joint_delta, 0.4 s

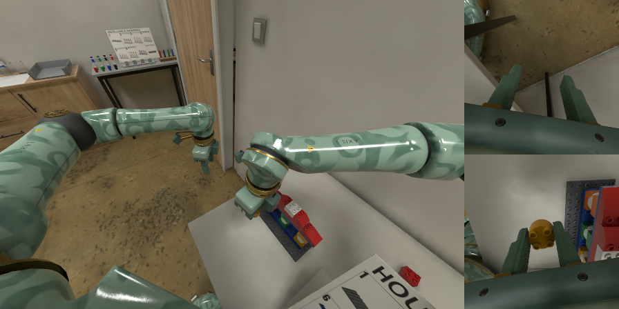R joints 106 8 -101 111 -117 93 12, 370 30 900, 1 1 -100, 89 -46 0, 30. L joints 88 47 -88 101 112 -102 5, 508 236 854, 1 0 -100, 99 16 1, 52. Torso joints 264. Base. Camera 174 27 1301, 66 23 -71, 32 -95 0

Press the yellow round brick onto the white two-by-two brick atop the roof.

R548628513538543532463470 B500500500
